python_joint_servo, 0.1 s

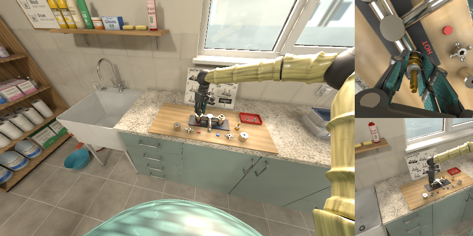R joints 117 24 57 93 -65 -69 17, 784 -38 113, -1 0 -100, -65 76 0, 27. Torso joints 656. Base. Camera 133 12 612, 74 12 -66, 16 -99 0
arm.servo_j([2.035, 0.410, 0.988, 1.627, -1.132, -1.206, 0.294])
arm.gripper.move(0.027)
torso.move(0.656)
base.move(0.000, 0.000, 0.000)

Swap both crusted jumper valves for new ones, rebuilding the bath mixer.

arm.servo_j([2.074, 0.383, 0.930, 1.626, -1.089, -1.164, 0.740])
arm.gripper.move(0.000)
